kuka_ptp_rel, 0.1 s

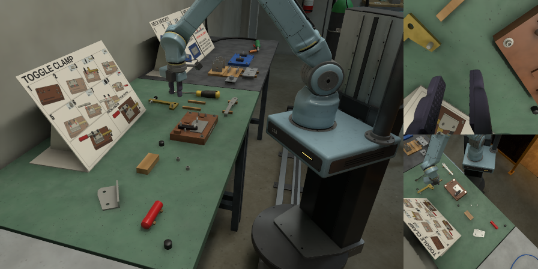R joints 22 34 -10 106 -8 49 -72, 485 -250 941, -4 -3 -100, -43 90 -1, 30. Torso joints 522. Base. Camera 823 767 1363, -34 -80 -49, -92 39 1

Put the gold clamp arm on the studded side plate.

PTP_REL {A1 -0.61, A2 0.95, A3 -3.13, A4 -1.27, A5 3.24, A6 0.97, A7 5.17}
GRIP(27.1)
